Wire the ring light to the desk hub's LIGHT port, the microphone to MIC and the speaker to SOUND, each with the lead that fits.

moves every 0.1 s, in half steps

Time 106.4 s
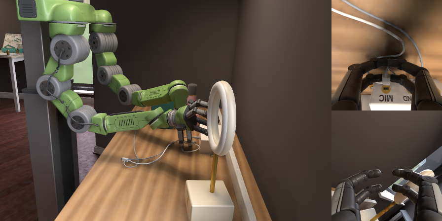C518 R542571460579477444452419466021t518482630i518519631m482518630r482482631e417593509 L527627524520598498510500599000t519506630i518497630m482487630r482513629e457583575

hold
hold
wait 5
L504500501498502499500
L511502501496504499500
L515502502496504499500
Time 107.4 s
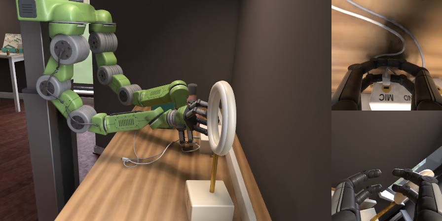C518 R542571460579477444452419466021t518482630i518519631m482518630r482482631e417593509 L528627524521598496512501599000t519506630i518497630m482487630r482513629e458583575

L517502502495502497500
L515500500
L513496501
L513496501t500484488i500525478m500526482r500475483
L516498500t500483487i500526477m500527481r500474482
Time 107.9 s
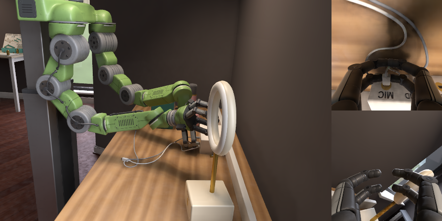C518 R542571460579477444452419466021t518482630i518519631m482518630r482482631e417593509 L532627524522597494512503599000t519506630i518497630m482487630r482513629e460583575

L520496499t500482486i500527476m500528480r500473481
L523494500
L521494501
L521494501
hold
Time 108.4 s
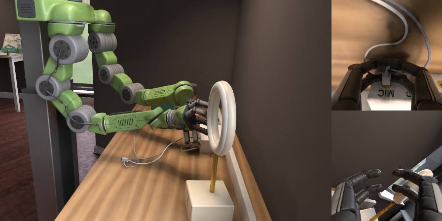C518 R541571460579476444452419466021t518482630i518519631m482518630r482482631e417593509 L534627523522597494512503599000t519506630i518497630m482487629r482513629e462582574

hold
hold
L516494500
L513496501
L507496502
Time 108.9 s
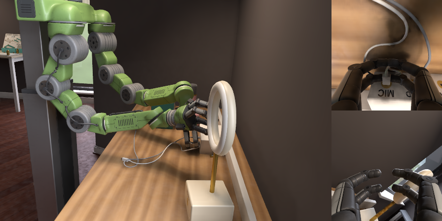C518 R542571460579476444452419466021t518482630i518519631m482518630r482482631e417593509 L534627523522597494512503599000t519506630i518497630m482487629r482513629e461582574

L501498502
L499498502
L497498503
hold
hold
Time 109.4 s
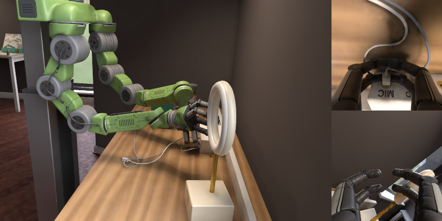C518 R542571460579477444452419466021t518482630i518519631m482518630r482482631e417593509 L533627523522597494512503599000t519506630i518497630m482487630r482513629e460583575

Lt499485489i500523481m500524484r500477486
Lt499489492i500518486m500519489r500482490
Lt500492495i500514491m500514493r500487494
Lt500492495
Rt500497500i500502500m500503500r500497500
Lt500497497i500506494m500509495r500492496
Rt500498500 Lt500507500i500492498m500499498r500502499
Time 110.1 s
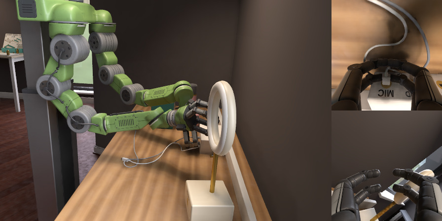C518 R542571460579477444452419466025t518479631i518520631m482520631r482479631e417593509 L533627523522597494512503599000t518508630i518497631m482486630r482513630e460582575

Lt500515501i500481500m500492500r500509501
Lt500516502i500481501m500491500r500510501
Lt500510500m500491501r500509501
Lt500504500m500496501r500504501
Lt500500499m500499500r500501500
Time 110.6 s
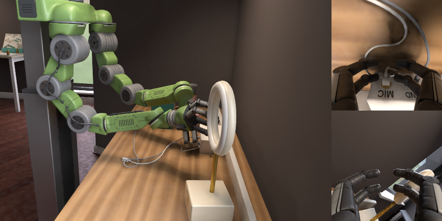C518 R542571460579477444452419466026t518479630i518521631m482521631r482479631e417593509 L533627524522597494512503599030t518523630i518477631m482476631r482524631e460582575

hold
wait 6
L498494501
L496486501
L493472504
L488460509t500503500i500497499m500498500r500502500
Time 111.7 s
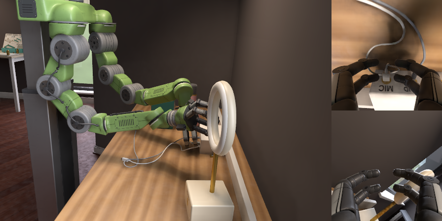C518 R542571460579477444452419466026t518479630i518521631m482521631r482479631e417593509 L532623524522597494512503599030t518523630i518477631m482476630r482523630e460582575

L489446521t500508500i500492499m500492500r500508500
L491438537t500512506i500487507m500487507r500513507
L499434558t500513511i500484513m500484513r500517513
L503440576t500511512i500488512m500488512
Re502502499 L507454583e499480537
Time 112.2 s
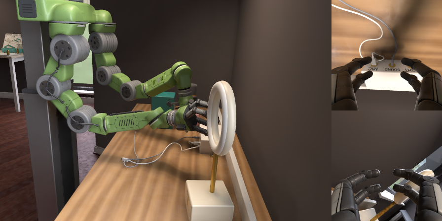C518 R542571460579477444452419466026t518479630i518521631m482521631r482479631e417593509 L532607538523597493513504599065t518540642i518459643m482459643r482542643e459579580

L508466578r500501502
L505478559t500501501
L501486537t500500499
L500492516t500501500
hold
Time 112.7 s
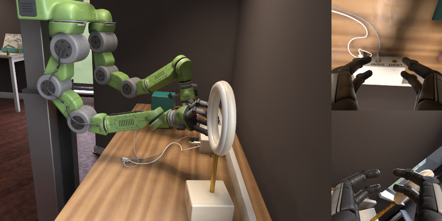C518 R542571460579477444452419466026t518479630i518521631m482521631r482479631e417594509 L533603549522597494513503599067t518541643i518458644m482458644r482542644e459577586

hold
hold
hold
B499500500
B491500500
B476500501
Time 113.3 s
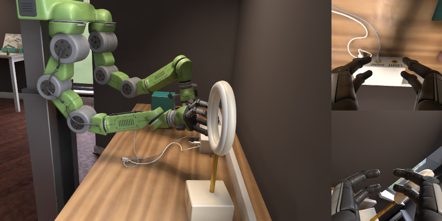C518 R542572460579477444452419466026t518479630i518521631m482521631r482479631e415594509 L533603549522597494512503599067t518542644i518458644m482458644r482542644e458577586

B461501502
B451501502
B447501502
B450501502
B460501502
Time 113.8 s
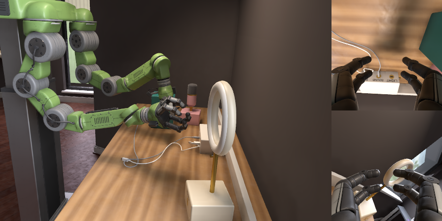C518 R515570465579476444452419466026t518479630i518521631m482521631r482479631e391594512 L506602553523597494512503599067t518542644i518458644m482458644r482542644e432577590

B476501501
hold
hold
hold
hold
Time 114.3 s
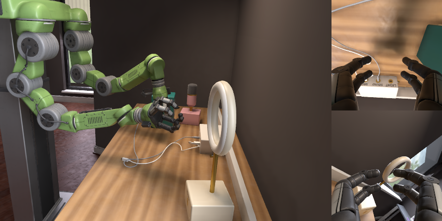C518 R512572466580477444453419466026t518479630i518521631m482521631r482479631e385594513 L502604554522597494511503599067t518542644i518458644m482458644r482542644e427577590

hold
hold
hold
hold
hold
